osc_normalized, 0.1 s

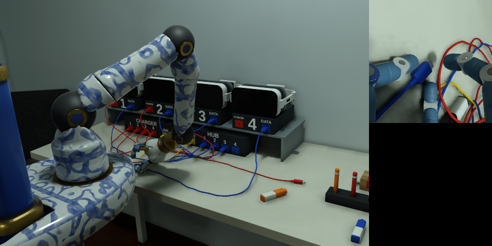R 399 126 24, -5 82 -57, 82 36 45, 34, tips 0 -25 147, 22 13 147, -22 13 147. Base. Camera -521 -792 612, 75 57 -33, 58 -81 -6

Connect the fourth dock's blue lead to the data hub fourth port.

[0.000, 0.000, -0.012, 0.000, 0.000, 0.000, 0.69, 0.000, 0.037, 0.000, -0.031, -0.019, 0.000, 0.031, -0.012, 0.000, 0.000, 0.000, 0.000]
